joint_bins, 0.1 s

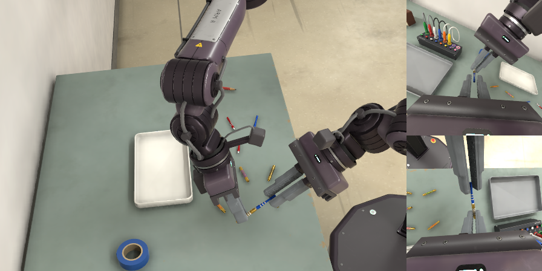R joints 84 32 -89 55 -78 19 159, 604 -183 125, -5 39 -92, 71 66 24, 6. L joints 73 18 -94 97 -24 -44 -67, 556 -143 156, 66 -49 -57, -47 -86 20, 12. Torso joints 766. Camera 1111 234 955, -52 -50 -69, -65 76 -7

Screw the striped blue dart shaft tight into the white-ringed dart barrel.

128 128 128 128 128 128 128 0 114 129 141 129 130 124 153 29 128
